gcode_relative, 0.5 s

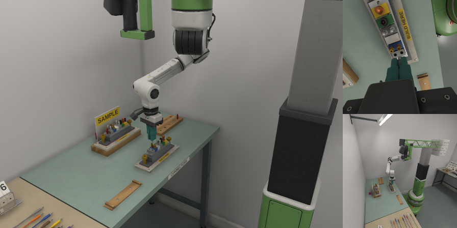R 535 -21 938, 0 -1 -100, -98 19 0, 6. Base. Camera -170 939 1614, 48 -77 -43, -85 -53 -1

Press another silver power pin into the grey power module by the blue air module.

G91 G1 X-2.0 Y5.4 Z-21.1 A-0.2 B-0.1 C1.3 S0.0
